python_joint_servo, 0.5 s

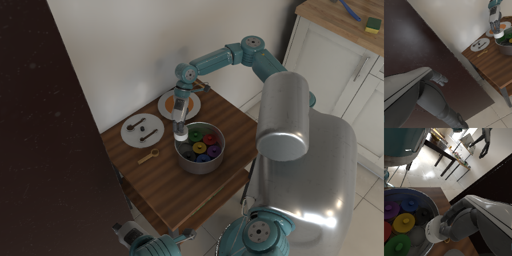R joints 104 50 -92 103 117 -61 -47, 490 -147 158, 1 1 -100, -3 100 1, 6, tips 15 35 124, 24 56 126, 7 56 125. L joints 73 96 -20 126 107 -84 17, 386 360 338, 0 0 -100, -94 34 0, 96, tips 15 12 123, 21 -106 124, 4 -106 125. Torso joints 205. Base. Camera 184 527 1116, 22 -57 -79, -93 -36 0
right.servo_j([1.819, 0.879, -1.604, 1.791, 2.034, -1.061, -0.813])
right.gripper.move(0.006)
right.move_thumb(0.015, 0.035, 0.124)
right.move_index(0.024, 0.056, 0.126)
right.move_middle(0.007, 0.056, 0.125)
left.servo_j([1.269, 1.670, -0.353, 2.201, 1.861, -1.465, 0.302])
left.gripper.move(0.096)
left.move_thumb(0.015, 0.012, 0.123)
left.move_index(0.021, -0.106, 0.124)
left.move_middle(0.004, -0.106, 0.125)
torso.move(0.205)
base.move(0.000, 0.000, 0.000)

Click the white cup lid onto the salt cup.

right.servo_j([1.793, 0.899, -1.595, 1.810, 2.055, -1.097, -0.893])
right.gripper.move(0.000)
right.move_thumb(0.017, 0.050, 0.119)
right.move_index(0.022, 0.047, 0.123)
right.move_middle(0.006, 0.049, 0.122)
